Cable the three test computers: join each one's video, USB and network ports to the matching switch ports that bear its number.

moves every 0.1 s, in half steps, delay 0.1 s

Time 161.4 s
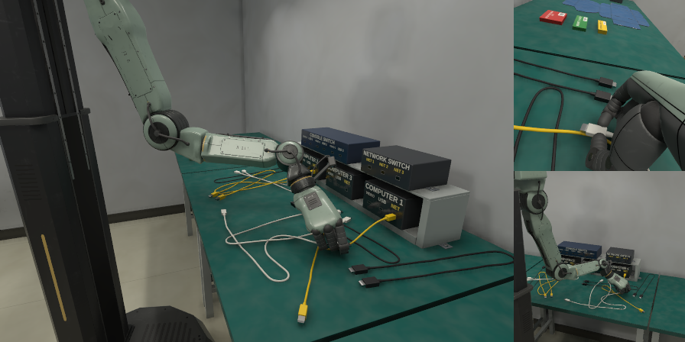C517 R553599409539592504507501400002t522541628i524571630m508555576r487552567e441531450

hold
R500504500t501507497i502492496
R500508500t500506498i501493497
R500508500t500505498
R500508500i501494497
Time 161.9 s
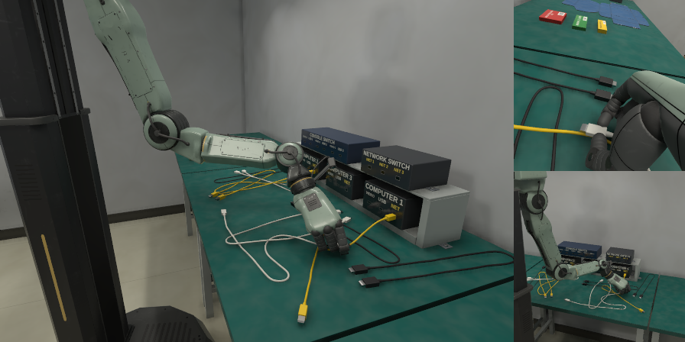C517 R553600409539592504507501400002t522541628i524571630m508555576r487552567e441531449

R500508500i501494498
R500508500t501504499i501495498
R500506500
R500506500
hold
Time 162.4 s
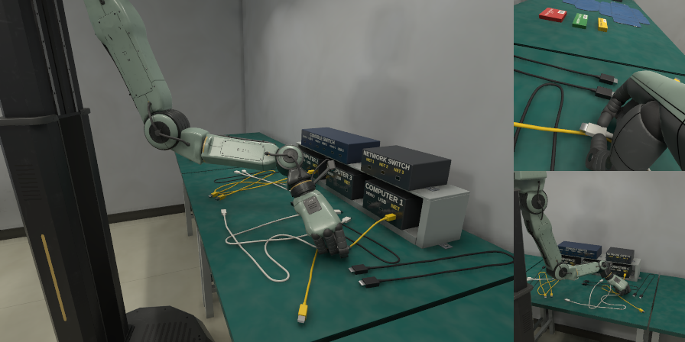C517 R553602409539592504507501400003t522541628i524571631m508555576r487552567e442531449

R500506500
hold
hold
hold
R500506500496500501500
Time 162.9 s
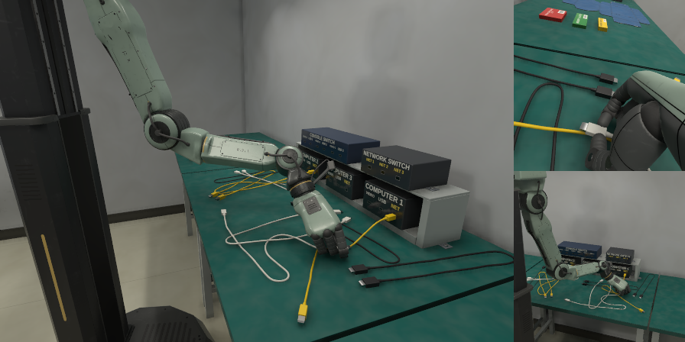C517 R553602409539592504507501400003t523541628i524571630m508555576r487552567e442531449

R500506500491500501500
hold
hold
R501506498500500500500
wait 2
R496482499t501509497i502492497m500499502r500499502
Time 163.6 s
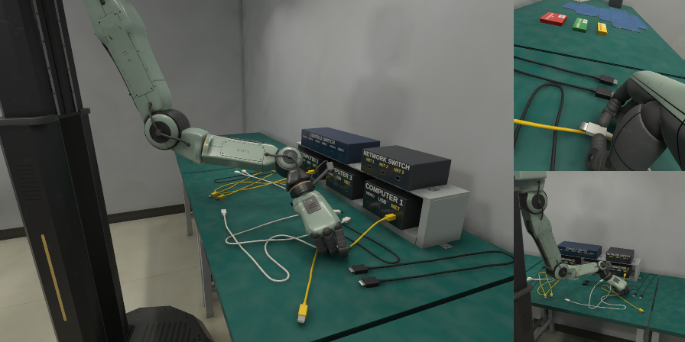C517 R553603409539592500507497400003t523541628i524571630m508555576r487552567e442531450

R496458505t502515493i503486493
R506438525500494500500t502518490i503483490r500500501
R518428549500488500500t502518490m500500499r500500499
R538446569503486499500t502518490i502482489
R557472578504486499500i502482490r500500499
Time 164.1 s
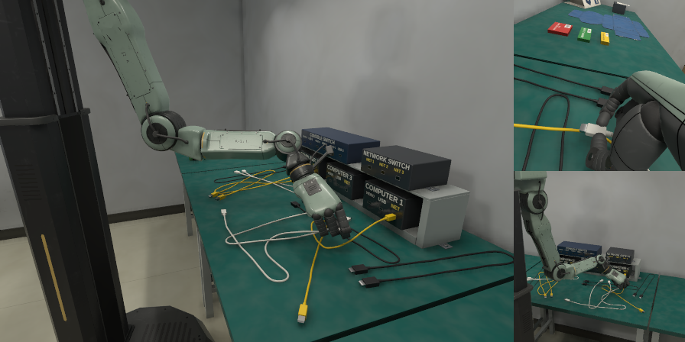C517 R554590415539592502512497401001t522542628i526571631m508554577r487551569e439532451

R569496579502486501500
R573510574502486501500
R568518559503490499500
R558518540
R545516523503498499500
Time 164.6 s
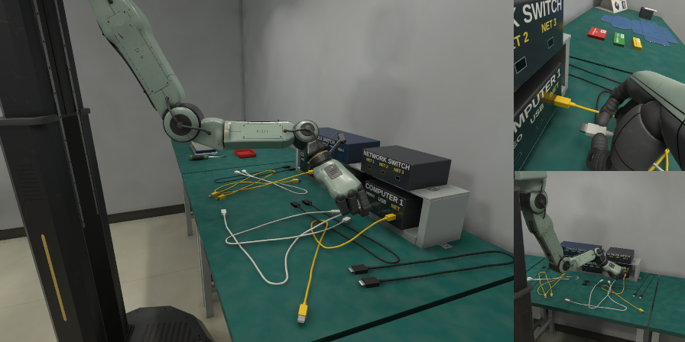C517 R572589435539592509523499403001t522542628i526571631m508554576r487551568e454526456

R534512512
R518508504
hold
hold
Rt504518491i502482489m500501499
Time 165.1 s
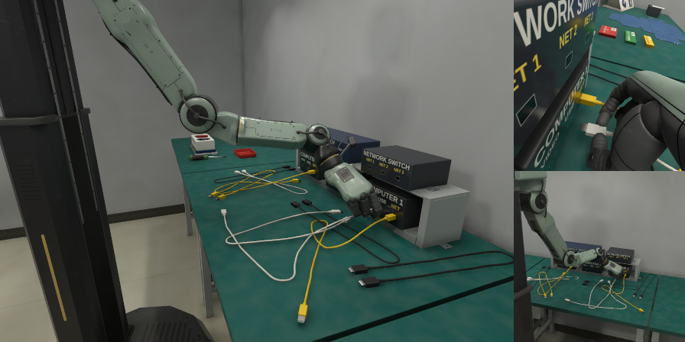C517 R580592439539591510524500403001t522542628i526571631m508554576r487551568e463521457

Rt505521489i503479487
R504500501498502499500t505525486i504476484
R506500502498504499500t505526485
R508500503499506502500
R509498503499506502500i505475484
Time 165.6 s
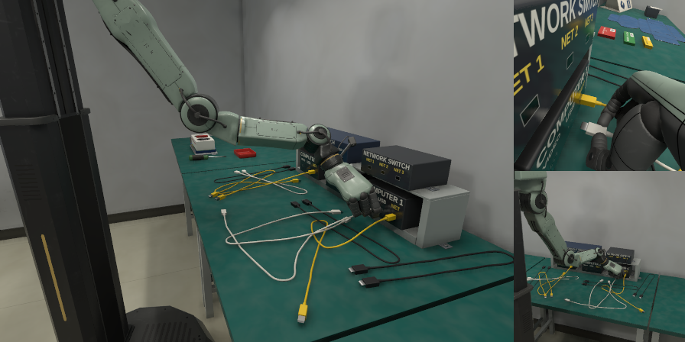C517 R580592439540591509523499403001t522542628i524571631m508555576r487551568e463521458

R509498503498506499500
R508500503498506499500
hold
hold
R500500500
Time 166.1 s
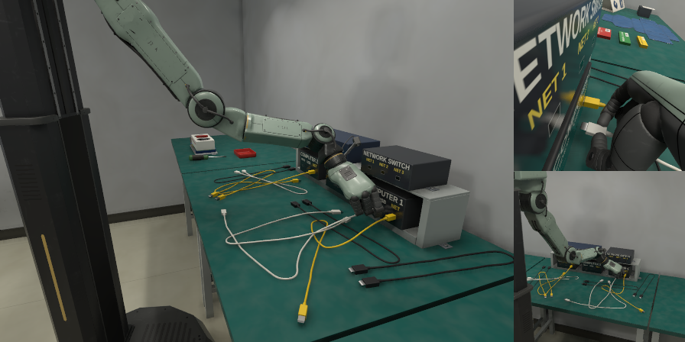C517 R582592439540592506518498402001t522542628i525571631m508555575r487551568e468518459

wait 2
R501498503502498501500
R501498503504496501500
hold
R500500500500498500500
R503500503500498500500
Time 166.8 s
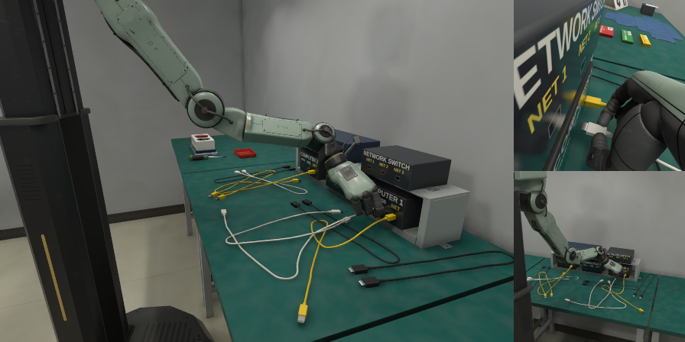C517 R582592440539592508519500402001t522542628i525571631m508555575r487551568e468518459

R507500505
R509500503
R509500503
R508498503501502498500
R506496502501506496500
